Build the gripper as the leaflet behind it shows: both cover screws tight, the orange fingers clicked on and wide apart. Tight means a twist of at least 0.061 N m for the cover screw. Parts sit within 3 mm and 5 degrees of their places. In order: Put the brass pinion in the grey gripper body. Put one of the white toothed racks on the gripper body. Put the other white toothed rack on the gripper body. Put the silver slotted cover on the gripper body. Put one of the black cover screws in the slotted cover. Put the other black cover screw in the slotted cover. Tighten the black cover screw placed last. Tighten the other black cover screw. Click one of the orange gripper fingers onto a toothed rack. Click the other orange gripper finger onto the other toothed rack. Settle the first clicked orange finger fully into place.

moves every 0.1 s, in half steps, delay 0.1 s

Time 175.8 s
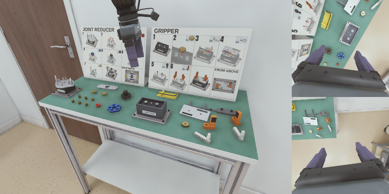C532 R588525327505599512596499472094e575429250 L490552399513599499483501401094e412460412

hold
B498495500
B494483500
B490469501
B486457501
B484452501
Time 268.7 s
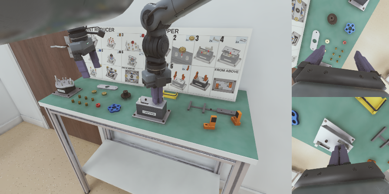C532 R507588382501600501597499526007e555485337 L441565411513599499484501401094e369467385

R499500502500602500500
R499500502500602500500
R500500500500602500500
R500500500502604501500e504516493
R500500500502604501500e502498501
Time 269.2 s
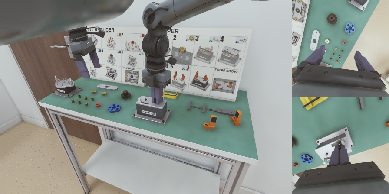C532 R507588382500600500567500426007e556492335 L441565411513599499484501401094e369467385

R500500500500602500500e499496502
R500500500500602500500e496500502
R500500500500604500500e499496502
R500500500500604500500e500500500
R500500500500602500500e501502498
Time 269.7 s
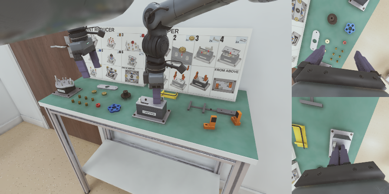C532 R507588382501600501474501403007e555492335 L441565411513599499484501401094e369467385

R500500500500604500500e499504497
R500500500502604501500e500498500
R500500500502602501500e503498499
R500500500499594502500e503498499
R500500500499558502500
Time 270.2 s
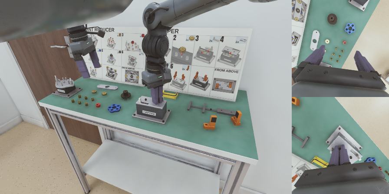C532 R507588382501600501408501460007e555492335 L441565411513599499484501401094e369467385

R500500500500520500500
hold
hold
R500500500500500500514
R500500500500500500507
hold
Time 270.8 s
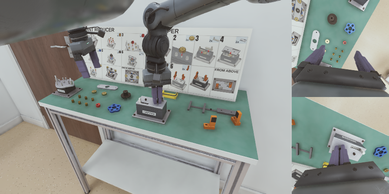C532 R507588382500600500401500486007e555492335 L441565411513599499484501401094e369467385

hold
hold
hold
R500496500
R500476500e506474506
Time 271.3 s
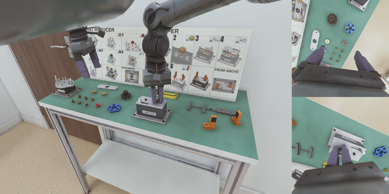C532 R507588382500600500401500485014e555492335 L441565411513599499484501401094e369467385

R500460500500492500500e507454511
R500470500500456500500e502456513
R498490499500418500500
R498500499500400500500
R500500500498396499500
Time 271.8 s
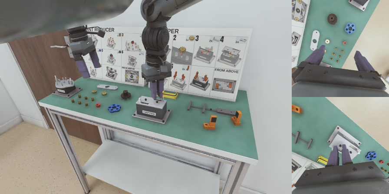C532 R507582382500600501411501454014e556483337 L441565411513599499484501401094e369467385

R500500500498396499500
R499500502500398500500
R500500500500398500500
R500500500500398500500
R500498500500398500500
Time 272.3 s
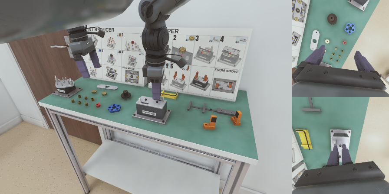C532 R507582382500600500491500400014e554476339 L441565411513599499484501401094e369467385

R500498500500396500500e484466511
R500500500500396500500
R500500500500398500500
R500500500500398500500
R500500500500396500500
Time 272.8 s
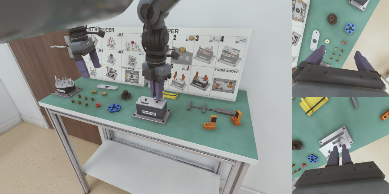C532 R507582382500600500579500438014e550468342 L441565411513599499484501401094e369467385

R500500500500396500500e491484504
R500500500500398500500e500498500 Le500502500
R501500498500398500500e500502500 Le499500502
R502498501500398500500e502498501
R501500503500398500500e502502501
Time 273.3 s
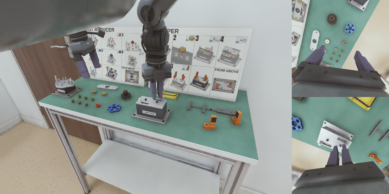C532 R507582382500600500591500542014e548464343 L441565411513599499484501401094e369467385

R500502500500396500500e503506499
R499500497500396500500e503502499
R500498500500398500500e500498500
R500500500501398498500e500502500 Le498502499
R500500500500396500500e497496501 Le500500500
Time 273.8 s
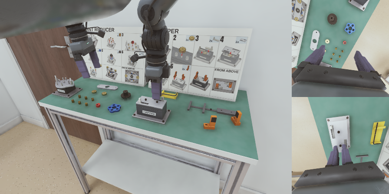C532 R507582382500600500524500597014e548464342 L441565411513599499484501401094e369467385

R500500500498396499500e495494504
R499500502500398500500
R500500500500398500500
R500502500500404500500
R500516500500440500500
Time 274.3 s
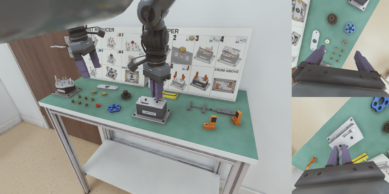C532 R507582382500600501431500573014e545461343 L441565411513599499484501401094e369467385

R500530500
R501528498
R500518500
hold
hold
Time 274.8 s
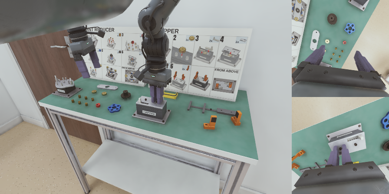C532 R507588382500600501415500552014e542463344 L441565411513599499484501401094e369467385

R500500500500500500486
hold
hold
hold
hold
hold
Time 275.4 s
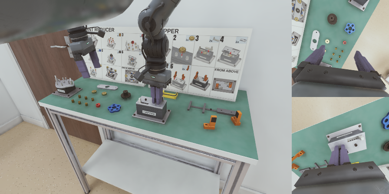C532 R507588382500600501415500552008e542463344 L441565411513599499484501401094e369467385

R500500500500508500500
R500500500500544500500
R500500500500582500500
R500500500500600500500
R500500500500602500500
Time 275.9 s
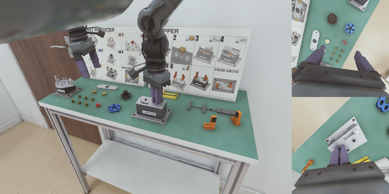C532 R507588382500600500445500583007e545466344 L441565411513599499484501401094e369467385

R500500500500602500500
R500500500502602501500
R500500500502602501500
R500500500499604502500
R500500500499604502500
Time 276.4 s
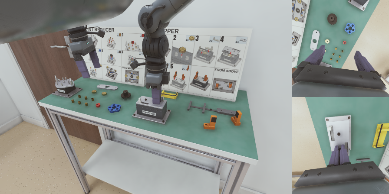C532 R507588382501600501540499592007e551476341 L441565411513599499484501401094e369467385

R500500500500602500500
R500500500500602500500
R500498500502602501500
R500498500502602501500
R500498500500602500500
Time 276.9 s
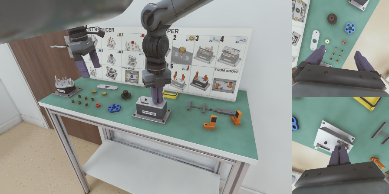C532 R507588382500600501600500506007e555487337 L441565411513599499484501401094e369467385

R500498500500602500500
R500498500500602500500
R500498500499604502500e499512497
R500498500499604502500e501502498
R498498499500602500500e500500500
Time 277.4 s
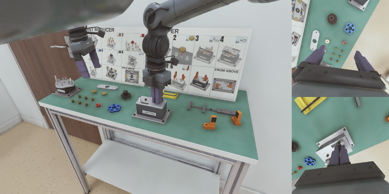C532 R507588382500600500567500426007e555492335 L441565411513599499484501401094e369467385

R500498500500602500500e500502500
R498498499500604500500e503496499
R500498500502604501500e502498501
R500498500500602500500e500498500
R500498500500604500500e499496502
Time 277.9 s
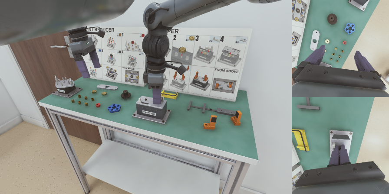C532 R507588382500600501474501403007e556492335 L441565411513599499484501401094e369467385

R499498502500604500500e500500500
R499498502502604501500e500502500
R499498502502604501500e501502498
R499498502499596502500e503494499
R499498502499558502500
